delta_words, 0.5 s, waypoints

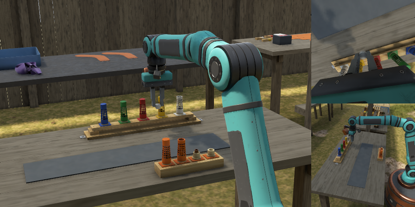R -7 506 1642, 0 100 0, -97 0 -24, 21. Camera 634, -1 30 96, 100 3 0

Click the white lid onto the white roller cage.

R right 81 up 26 away 107 tipaway 0 close 21
